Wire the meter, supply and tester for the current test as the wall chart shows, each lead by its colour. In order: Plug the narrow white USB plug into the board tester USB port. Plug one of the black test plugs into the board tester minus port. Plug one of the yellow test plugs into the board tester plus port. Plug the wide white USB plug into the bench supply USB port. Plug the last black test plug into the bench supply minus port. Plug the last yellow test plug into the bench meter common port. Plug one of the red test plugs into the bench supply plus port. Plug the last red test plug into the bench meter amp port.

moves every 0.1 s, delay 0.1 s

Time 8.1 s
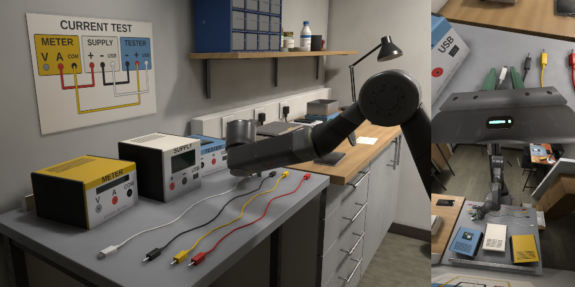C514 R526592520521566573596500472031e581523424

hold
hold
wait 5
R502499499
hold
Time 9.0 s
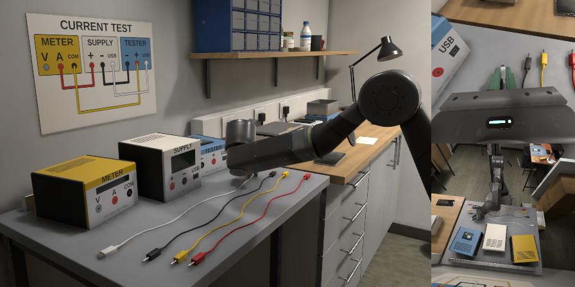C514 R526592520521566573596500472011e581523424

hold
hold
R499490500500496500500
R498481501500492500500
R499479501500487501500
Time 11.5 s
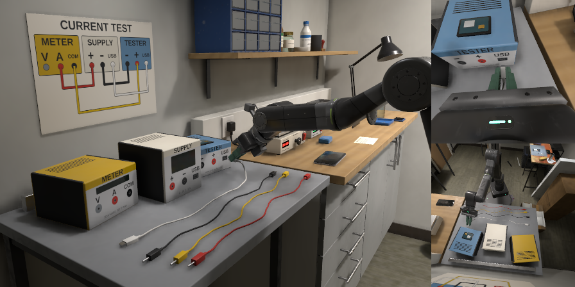C514 R511583531445566552569500573011e595517429

R495498505
R494498505
R495498504
R495498504
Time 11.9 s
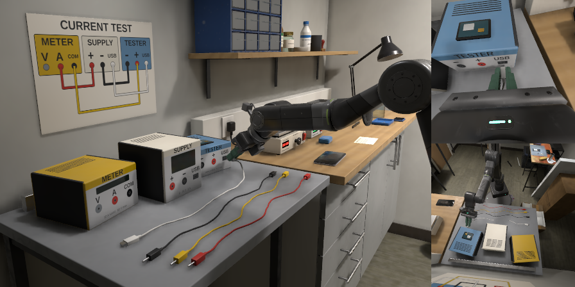C514 R509583533446566552569500572011e594519431

R495499504
R495498505
R494498506501499501500
R494498505
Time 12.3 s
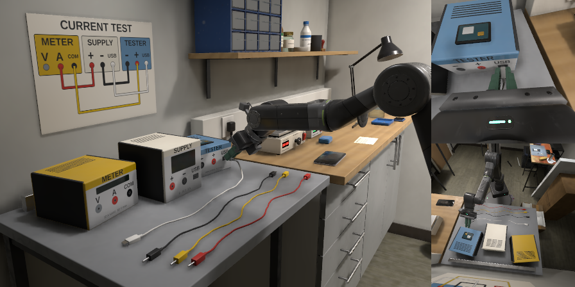C514 R508583535446567551569500573011e592520432

hold
hold
R499498500
R501498498502500502516
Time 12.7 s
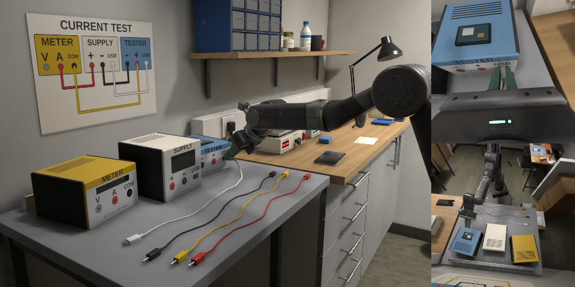C514 R507583535446567551568500573011e592521433

hold
R501498498
R501498498500500500500
hold
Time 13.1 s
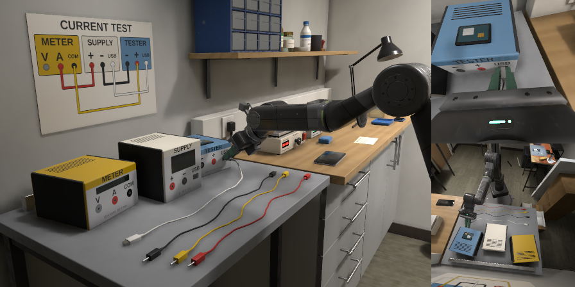C514 R507583535445566552568500573021e592520432

R501499499
hold
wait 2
R508494492500503500500
R515489486500506500503
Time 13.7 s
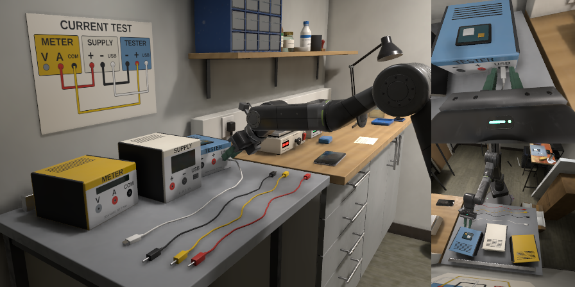C514 R507583535445566552568500573027e592520432

R517486485500511500500
R516488487500515500506
R516489487500517500500
R517489487500518500500
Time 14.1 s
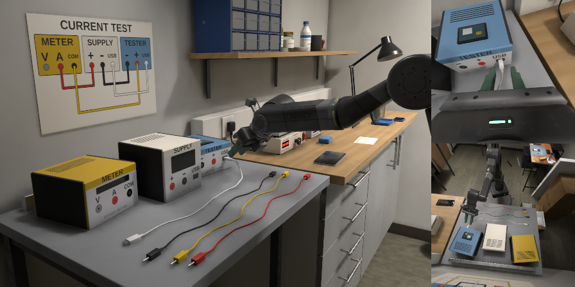C514 R514578530454566559579500562033e596516425

R517489488500518500500
R517489488500518500500
R520490490500518500500
R521493492501517500500
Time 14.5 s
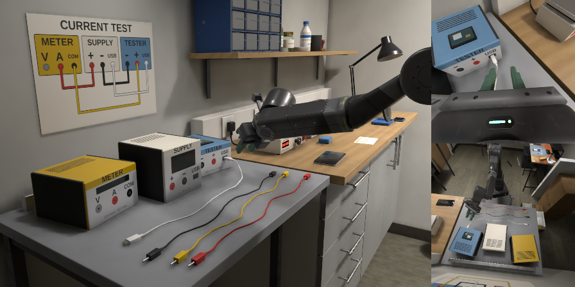C514 R521574525471566569592500539033e599513420

R521498494501517500500
R521504494500518500500
R520508494500518500500
R519511493500517500500
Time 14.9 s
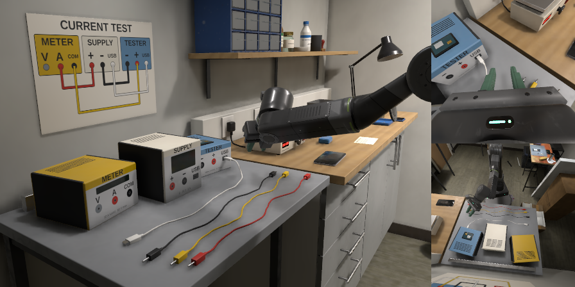C514 R529573522489566575599500514033e600512417

R518512492500517500500
R518512492500517500500
R516512492499514500500
R513511492499509500500
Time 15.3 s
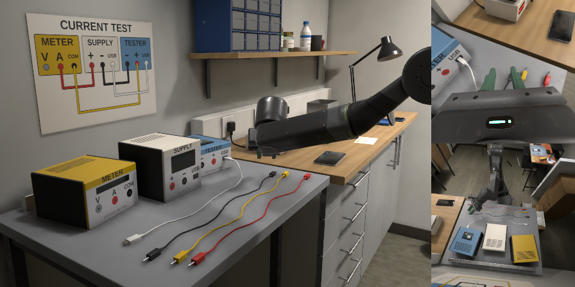C514 R537579519508566575599500488033e597513418

R508507495500504500500
hold
R501499499
hold
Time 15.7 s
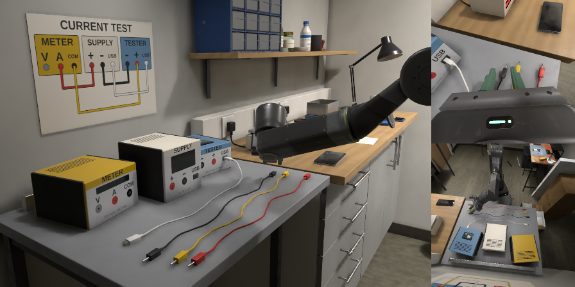C514 R541582517515566574598500480033e597513418

R501501500
R501511506
R502521511500501499500
R502522509
R501517504500500500500
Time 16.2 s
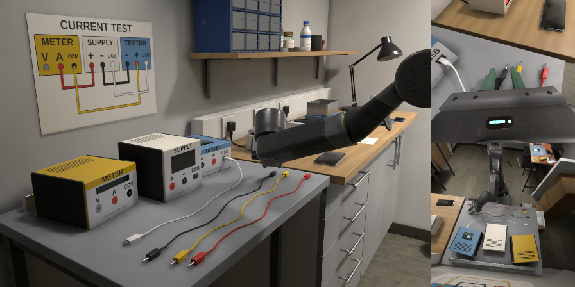C514 R541587520515566573598500480033e595515420

R501508500
R501502499
hold
R501499499500500500467
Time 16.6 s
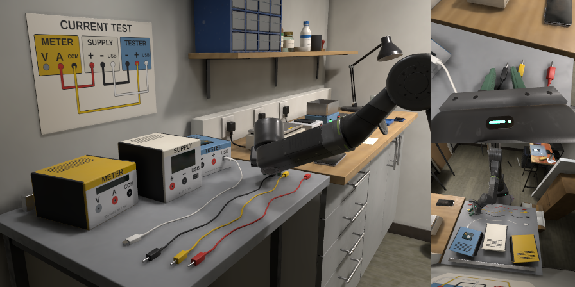C514 R541592521516566573598500480033e593516422

hold
hold
hold
hold
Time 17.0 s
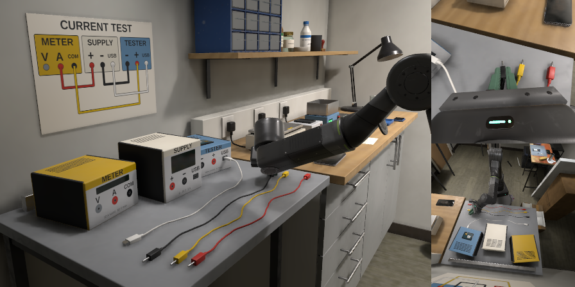C514 R541592521516566573598499480011e593516422

hold
R496489498500497501500
R491478497500493501500
R486474495501488502500
R483476493501484502500
